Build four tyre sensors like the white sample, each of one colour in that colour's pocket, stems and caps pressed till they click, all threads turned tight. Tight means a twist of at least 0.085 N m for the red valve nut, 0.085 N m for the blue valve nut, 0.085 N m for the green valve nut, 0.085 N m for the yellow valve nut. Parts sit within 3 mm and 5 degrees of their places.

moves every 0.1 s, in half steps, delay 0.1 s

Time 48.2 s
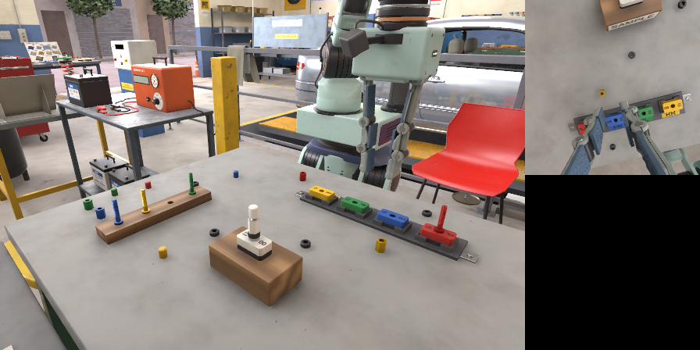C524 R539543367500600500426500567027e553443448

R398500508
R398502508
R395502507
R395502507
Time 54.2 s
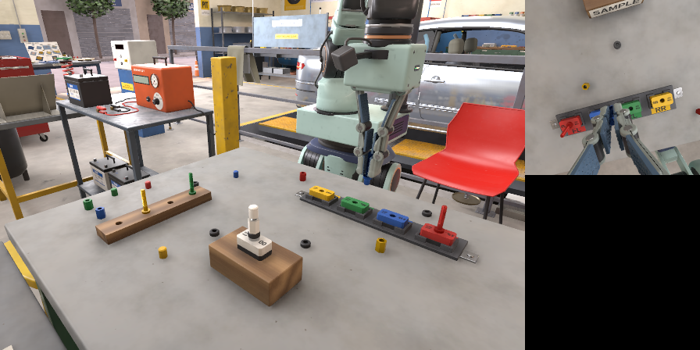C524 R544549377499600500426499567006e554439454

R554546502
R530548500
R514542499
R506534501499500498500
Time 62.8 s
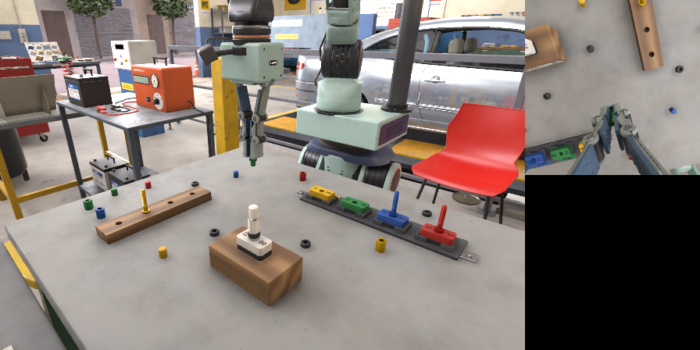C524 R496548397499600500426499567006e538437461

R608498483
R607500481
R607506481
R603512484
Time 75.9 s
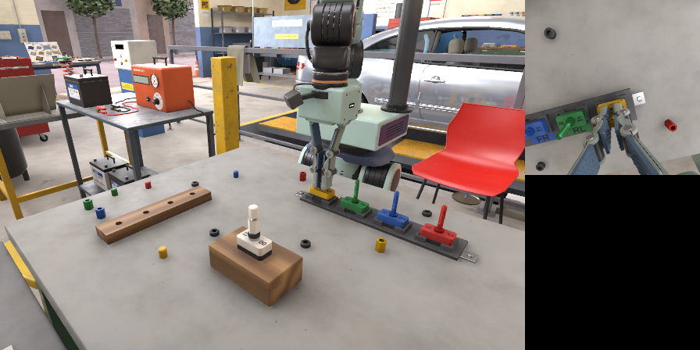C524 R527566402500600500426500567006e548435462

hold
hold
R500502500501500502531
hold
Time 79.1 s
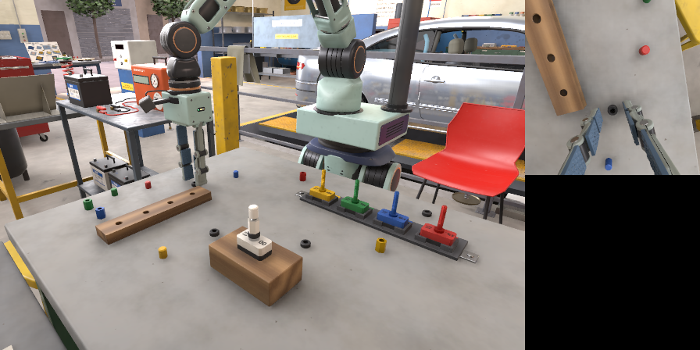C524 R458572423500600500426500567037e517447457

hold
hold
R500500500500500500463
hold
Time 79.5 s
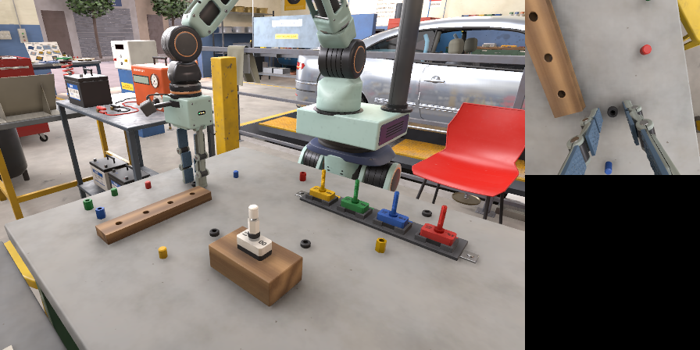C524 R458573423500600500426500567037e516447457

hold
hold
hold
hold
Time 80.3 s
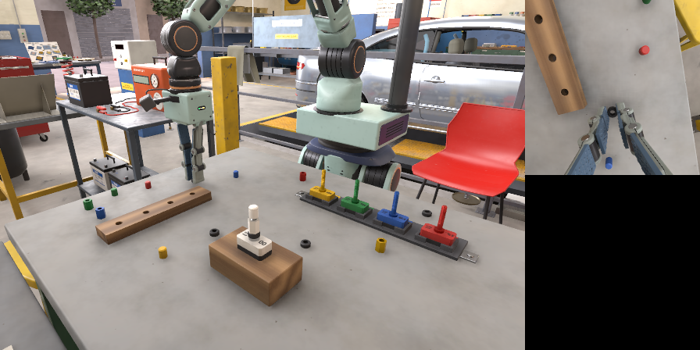C524 R458569422500600500426500567015e517446457

R547442476
R569448465
R583460457
R586470454
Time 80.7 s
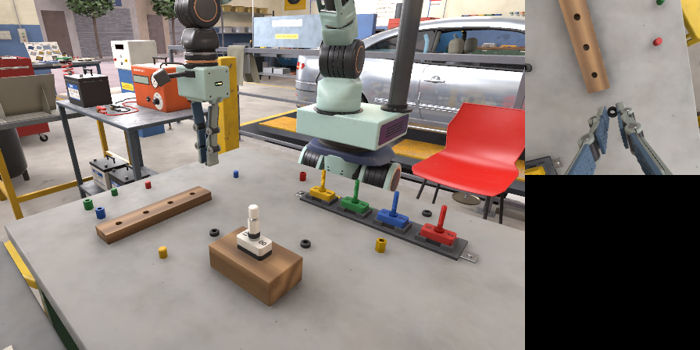C524 R468558418499600500426500567015e527439462

R588478453
R591480451
R592482452
R592484452
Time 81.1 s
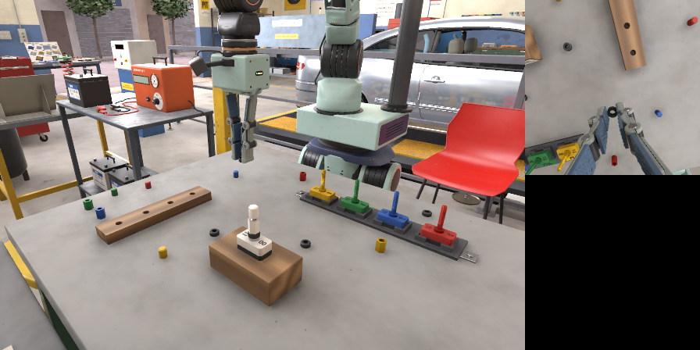C524 R487553407499600500426500568015e537436463

R591486451
R589486452
R589484452
R592484452
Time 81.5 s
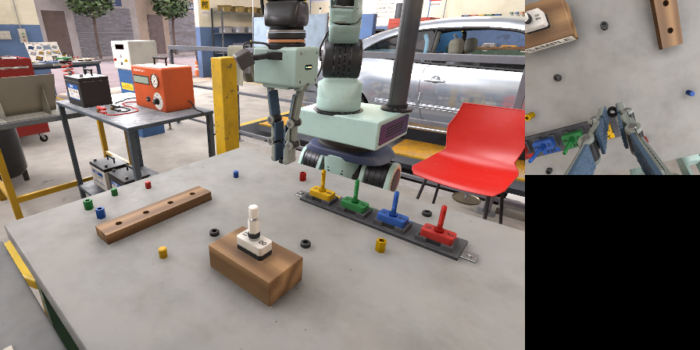C524 R510549396499600500426499568015e544435463

R592484452
R589486452e533508485
R589486452
R592484452
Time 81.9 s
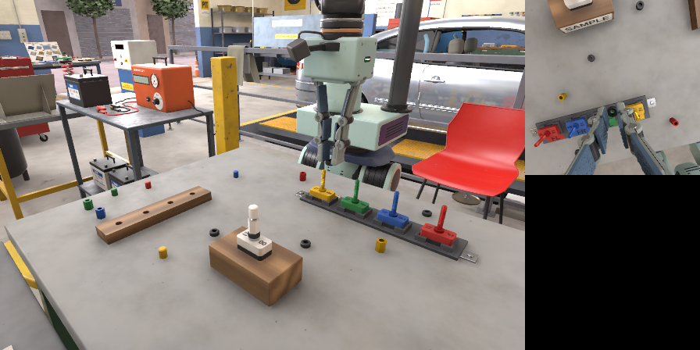C524 R530545385499600500426499568015e551435461

R592484452
R589488452
R589494452500500500500
R588500453
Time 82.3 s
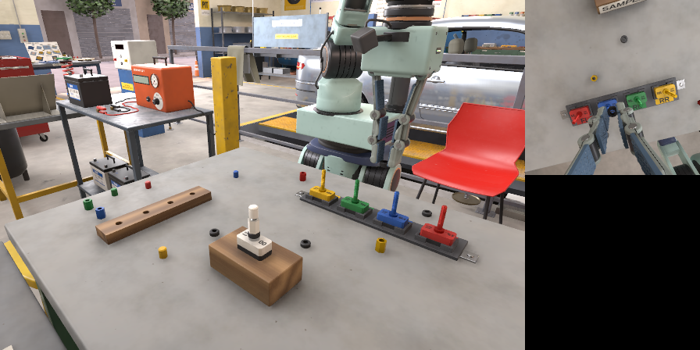C524 R550542374499600500426499568015e557438456

R581510458
R568524463
R549536472
R528542484
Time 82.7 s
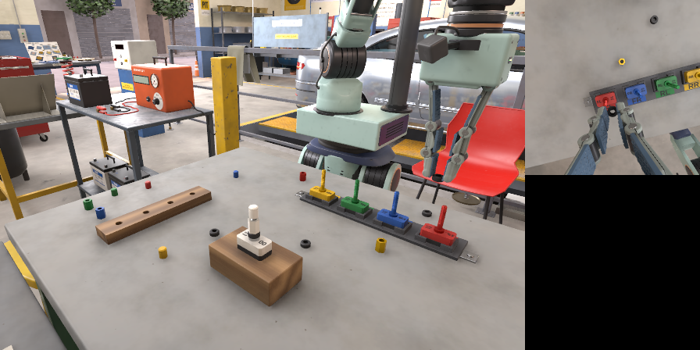C524 R566546366499600501426499568015e563444448

R514540495
R503532500
R500520500
hold
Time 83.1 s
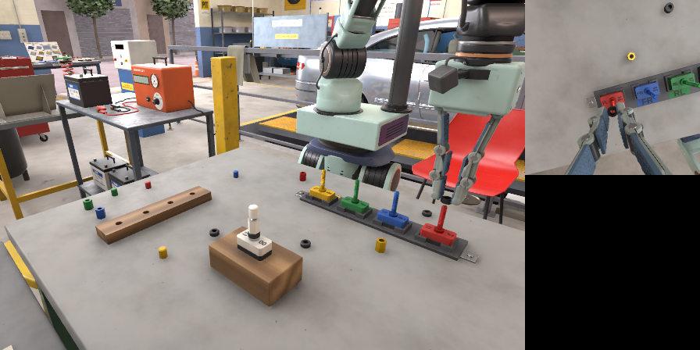C524 R569554365499600500426499568015e565447444

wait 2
R497502500
R497504500
R500512500
R500520500
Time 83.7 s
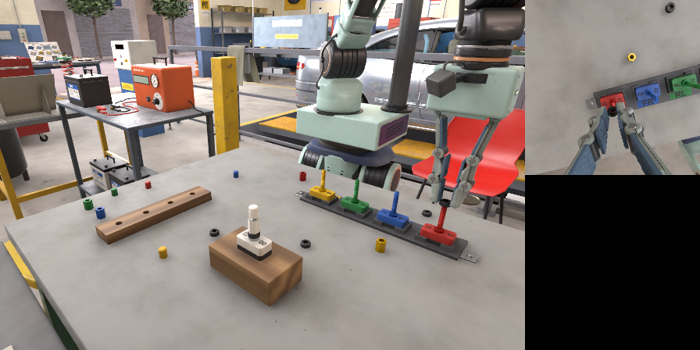C524 R568554364499600500426499568015e565447444

R500528500
R500532500
R500534500
R500532500499500498500
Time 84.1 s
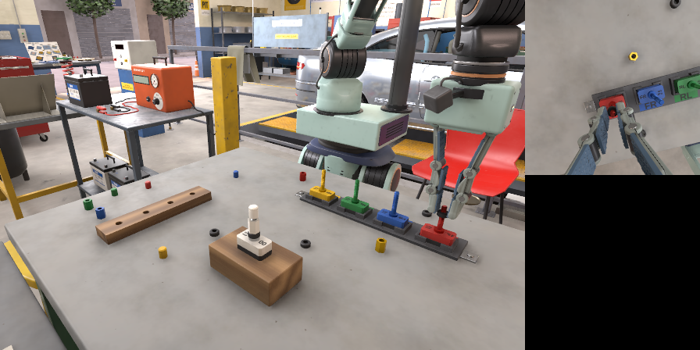C524 R569560364499600500426499568015e565449442

R500526500
R500514500
R500506500
hold
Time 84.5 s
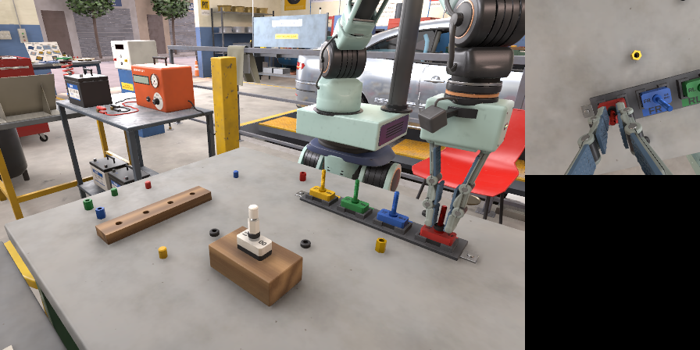C524 R568565364500600500426500568015e565451440

hold
R500504500500500500521
hold
hold
hold
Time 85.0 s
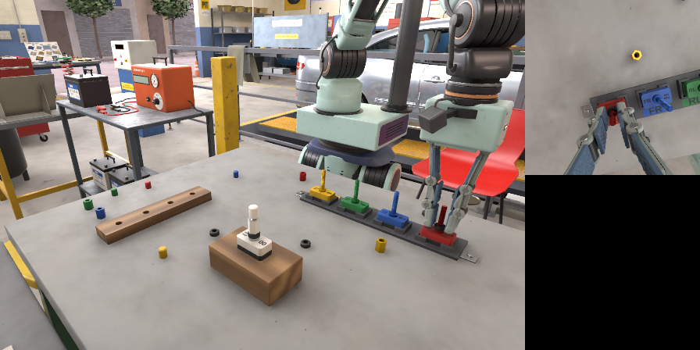C524 R568566364500600500426500567022e565451440

hold
hold
R500490500
R500472500
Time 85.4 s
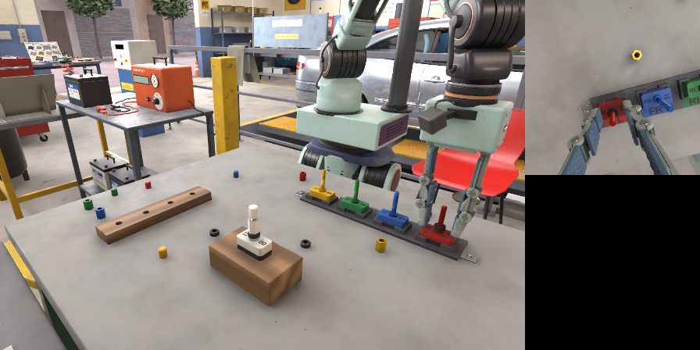C524 R568566364500600500426500568037e565451440

R500450500
R497432500
R477428503501500502500
R445436504
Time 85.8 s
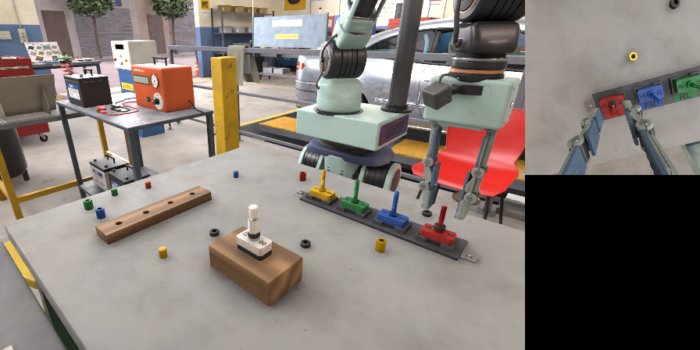C524 R568556364500600499426500567037e564447444

R418456508
R403478508
R399496509
R396506509
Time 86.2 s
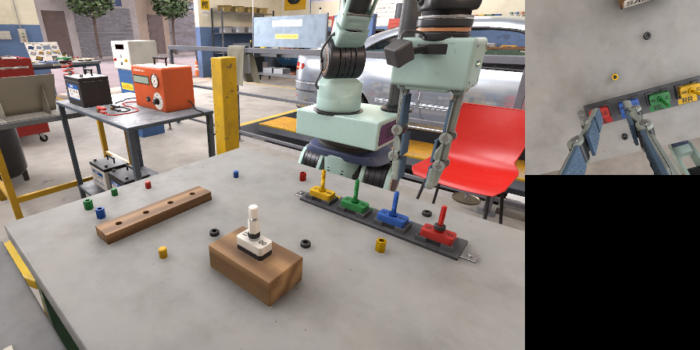C524 R552546366499600500426500568037e558444447

R396510509
R396512509
R396514509e466510488
R398514508e466512485
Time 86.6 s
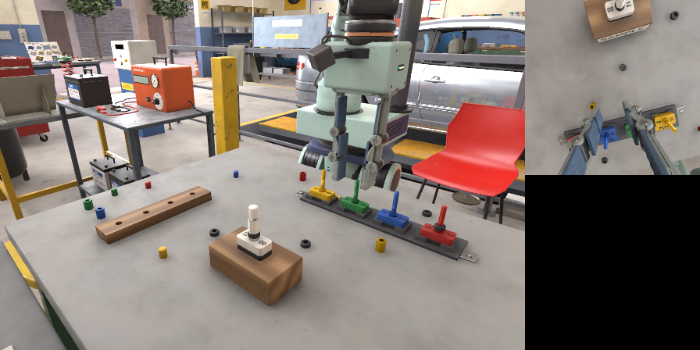C524 R532547368500600500426500567037e549444447

R398514508
R396514509
R399516509
R399520509
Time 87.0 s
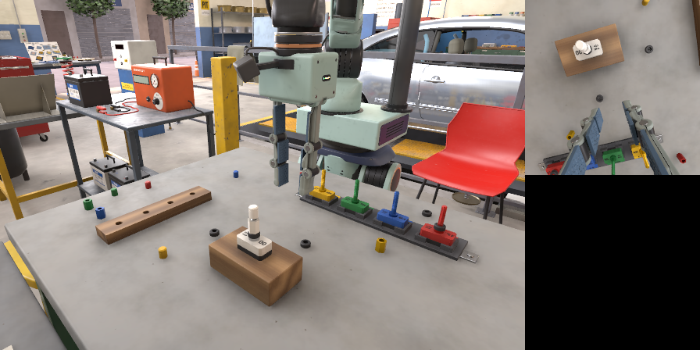C524 R507550370500600500426499568037e541448444

R400526508
R405536507
R422546507
R441556505
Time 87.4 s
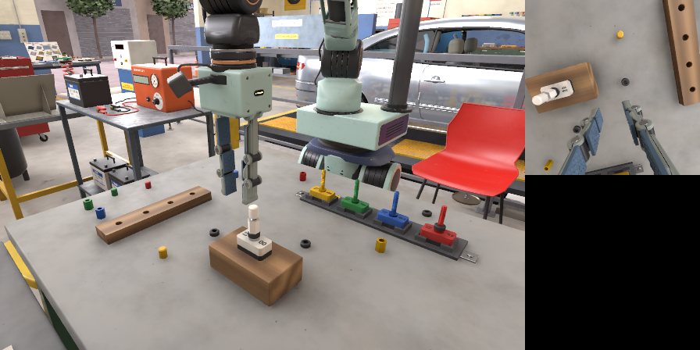C524 R485556371500600501426499567037e530454440

R464558502
R486552501
R496542501
R500532500
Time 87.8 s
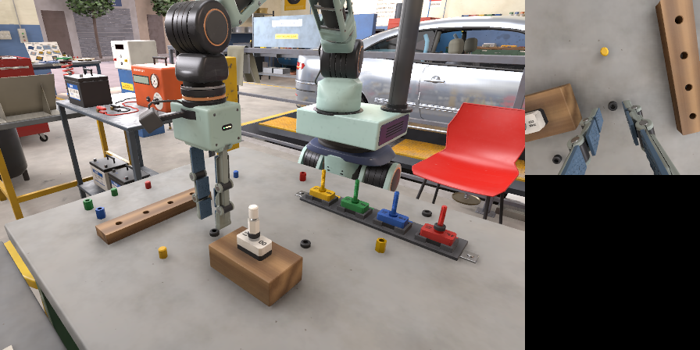C524 R477568372500600501426499567037e523461436

R500522500
hold
hold
hold
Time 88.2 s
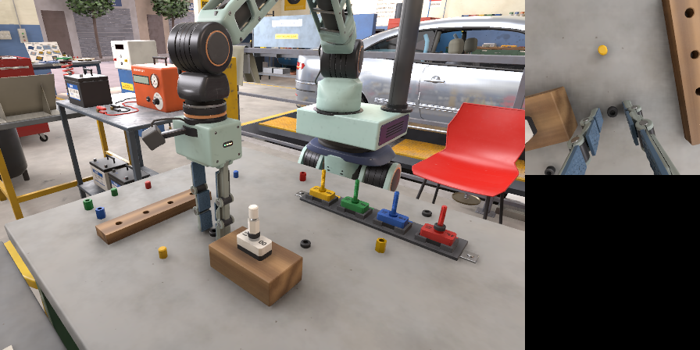C524 R476573372499600500426499567037e523463435

hold
R500500500500500500463
hold
hold
hold
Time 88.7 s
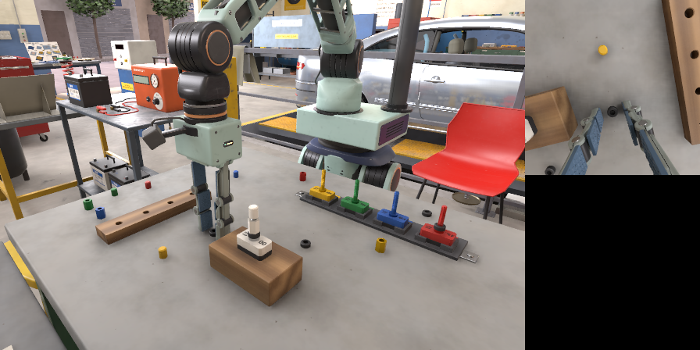C524 R476573372499600500426499567031e523463435

hold
hold
R500496500
R500482500
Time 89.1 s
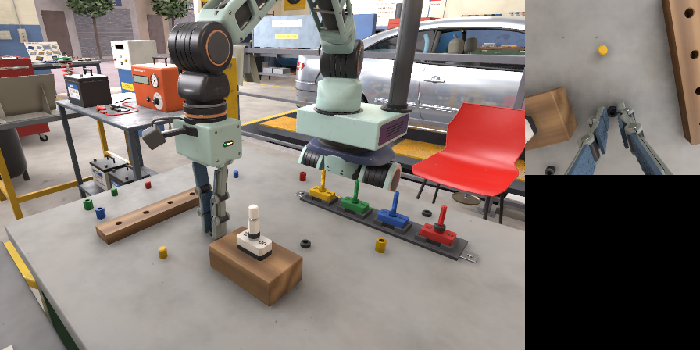C524 R476573372499600500426499567016e523463435

R504464499
R518446501
R538438504
R562440505
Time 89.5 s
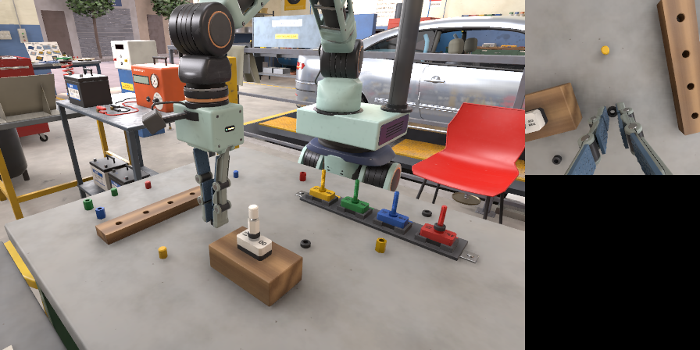C524 R478566372499600500426499567015e525459437

R582446505
R592456505
R598464506
R598470506
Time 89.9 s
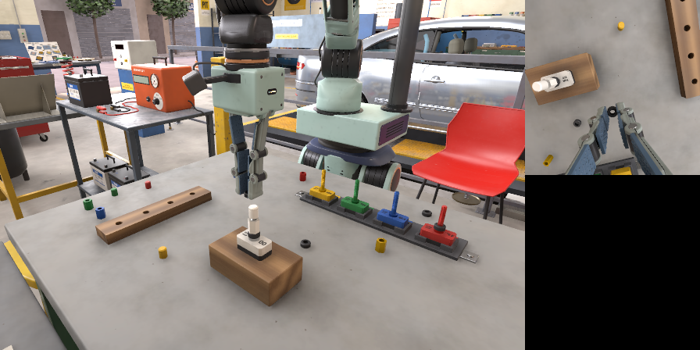C524 R495554373499600500426499567015e535449444

R600474506
R600476506
R600476506
R600476506
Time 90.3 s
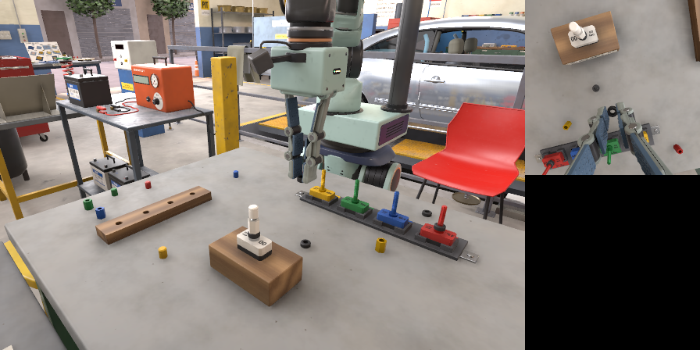C524 R514549375499600500426499568015e545442450

R602480505
R600486506
R595496506
R584508504
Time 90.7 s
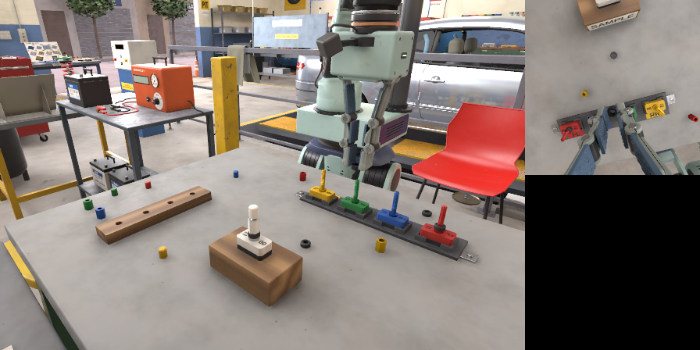C524 R539544376499600500426499568015e553438455

R571524504
R547536502
R521540501e515510486
R508536501
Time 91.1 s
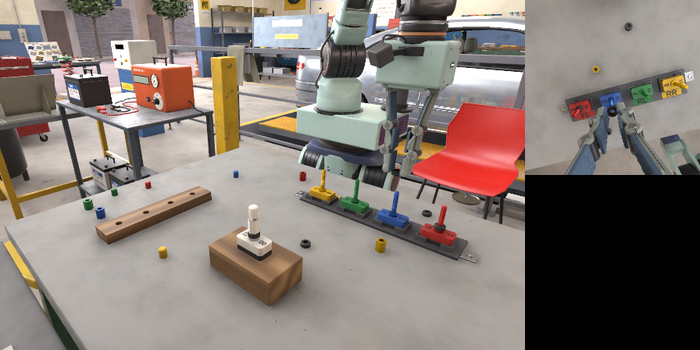C524 R554548377499600500426499568015e558438455

R503526500
R500514500
hold
hold
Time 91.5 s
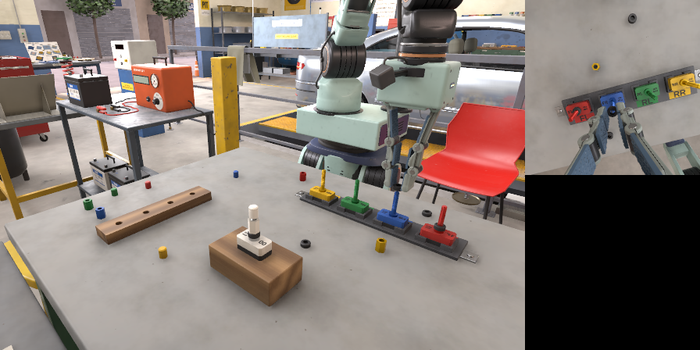C524 R555554377499600500426499568015e559440453

hold
R500502500
R498504501
R498512501
R500518500
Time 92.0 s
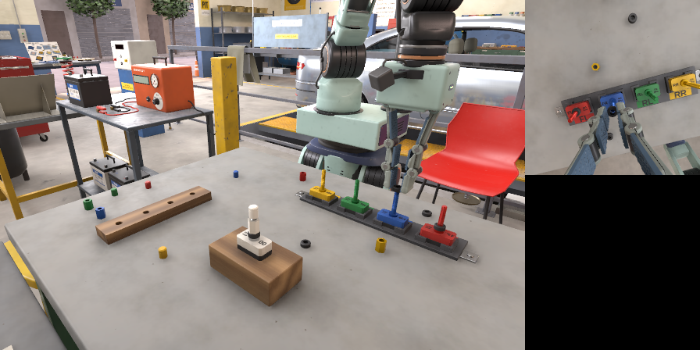C524 R555555377499600500426500568015e559440453

R500526500
R500532500
R500536500499500498500
R502534499
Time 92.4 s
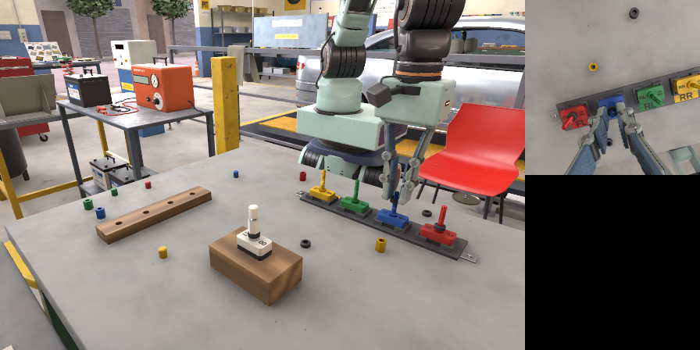C524 R555561377499600500426499568015e560442450

R500524500
R500514500
hold
R500502500
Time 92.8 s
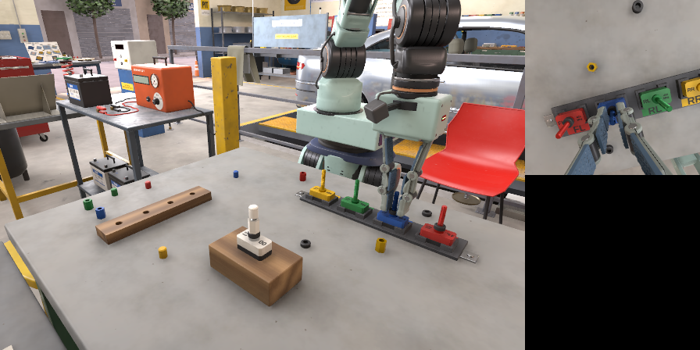C524 R555565377500600500426500568015e559443448

hold
hold
R500502500500500500521
hold
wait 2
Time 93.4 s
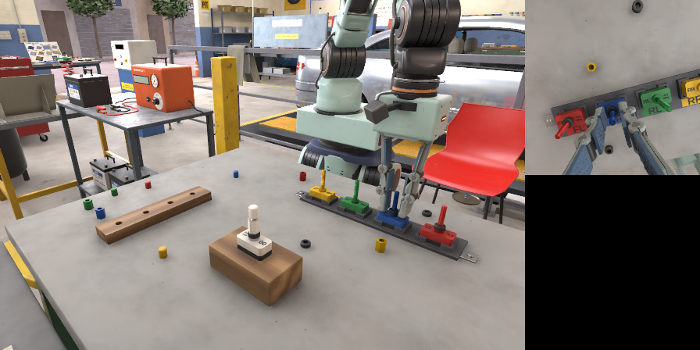C524 R555566377500600500426500568028e559443448

hold
hold
R500490500
R500472500
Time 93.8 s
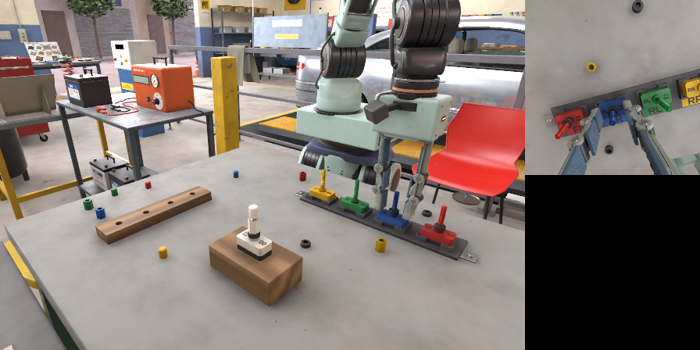C524 R555566377500600500426500568037e559443448

R501450502500492500500
R505430504501476502500
R529436515501464502500
R563462533500458500500
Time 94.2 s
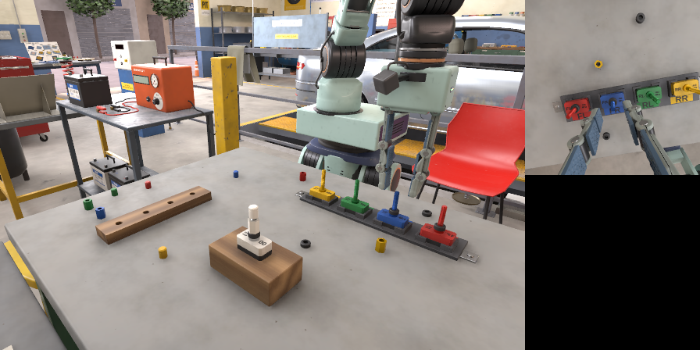C524 R556553378499600499419500558037e559440453

R581496544502456499500
R580530542503456500500
R561556531500456500500
R537572519500456500500
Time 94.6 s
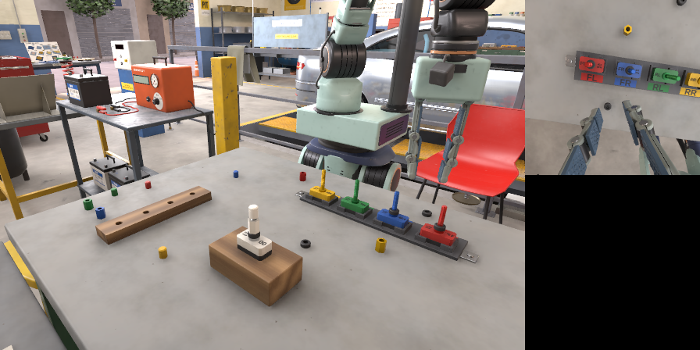C524 R573555386499600500404499528037e561436459

R516570511502464499500
R505562504502476499500
R500546500499488498500
R500534500
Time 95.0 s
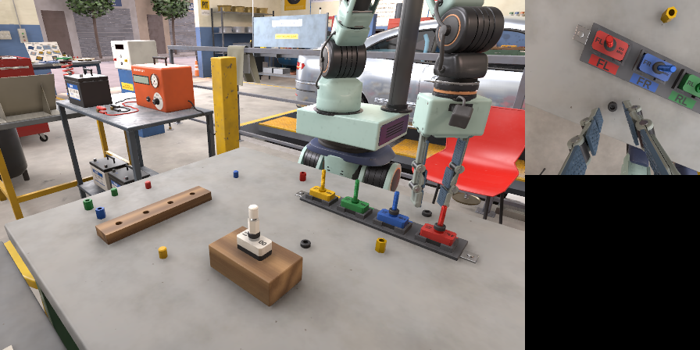C524 R576569388499600500400499505037e563440453

R500520500500500500500
R500508500
hold
hold
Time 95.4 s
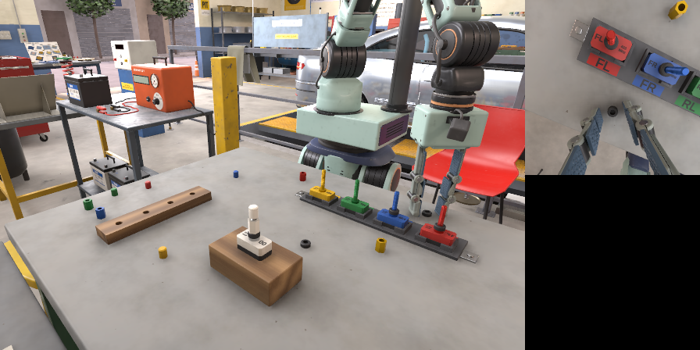C524 R576573388500600500400500504037e563442450

R500500500500500500463
hold
hold
hold
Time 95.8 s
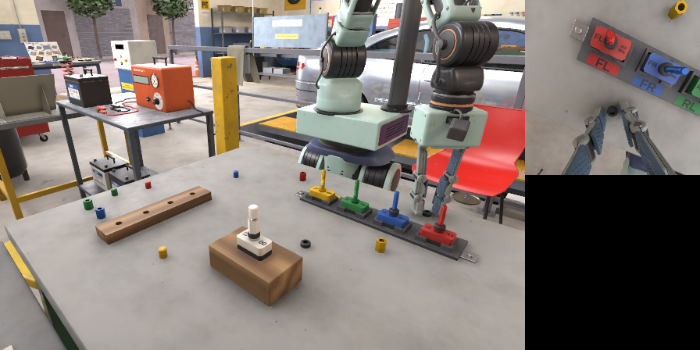C524 R576573388500600500400500504019e563442450

hold
hold
R500490500
R500474500
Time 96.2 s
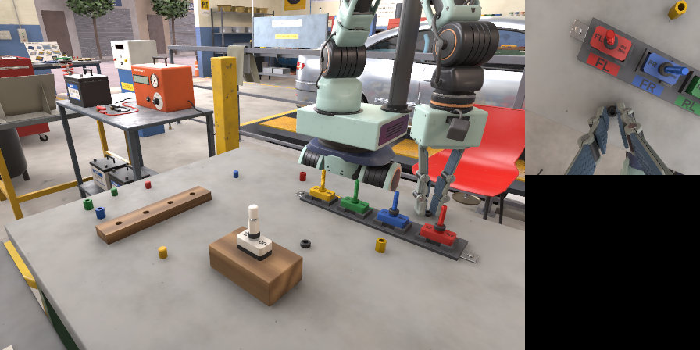C524 R576573388500600500400500504015e563442450

R488456501500508500500
R470444500500522500500
R448440502502534499500
R430440503502540499500
